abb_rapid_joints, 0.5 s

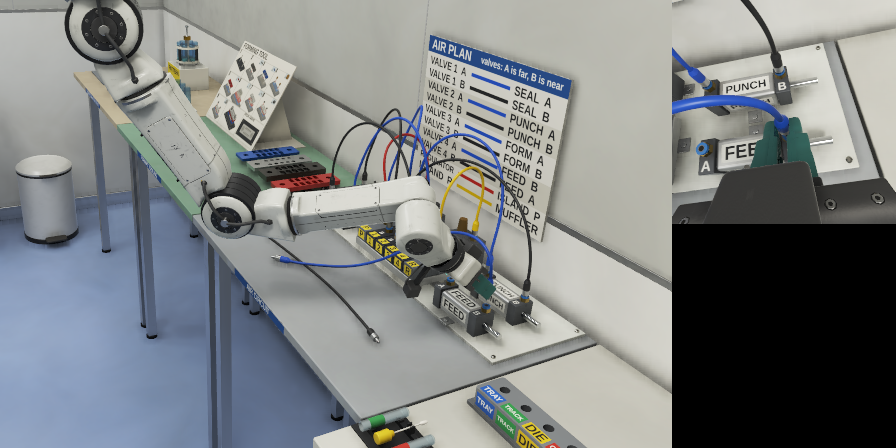R joints 38 26 23 80 19 -66 -40, 743 -519 957, 68 -30 -67, -41 -91 0, 12. Torso joints 606. Base. Camera -377 -982 1615, 73 53 -42, 61 -79 5
MoveAbsJ [38.2,26.3,22.7,80.4,19.3,-66.1,-39.8], vmax, fine, tool0;
g_MoveTo 11.7;
Set_torso [606.5];
Set_base [0.0,0.0,0.0];

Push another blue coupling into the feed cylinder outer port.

MoveAbsJ [38.7,26.0,23.0,78.8,21.1,-64.0,-41.5], vmax, fine, tool0;
g_MoveTo 0.3;
